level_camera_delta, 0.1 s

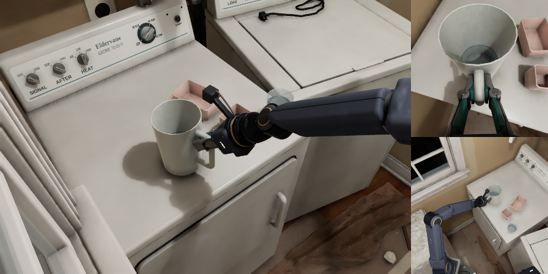R -24 569 490, -58 70 42, 59 1 80, 12. Camera 1618, -2 75 66, 100 3 0

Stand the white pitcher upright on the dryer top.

R499497500502500502489
